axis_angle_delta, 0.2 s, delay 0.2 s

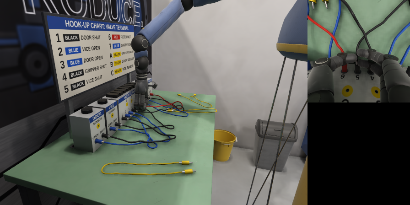R 702 -420 887, -1 0 -100, 33 94 0, 0, tips 0 -16 158, 15 4 161, -15 8 160. Base. Camera 673 596 1287, -3 -94 -33, -100 3 0

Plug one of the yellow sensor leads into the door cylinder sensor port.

position: 1.2 -0.5 -0.1; rotation: -0.42 0.22 -0.88 0.6; gripper: 0.0; thumb: 0.0 0.2 -0.1; index: 0.0 -0.4 -0.2; middle: 0.0 -0.3 -0.1
base: 0.0 0.0 0.0
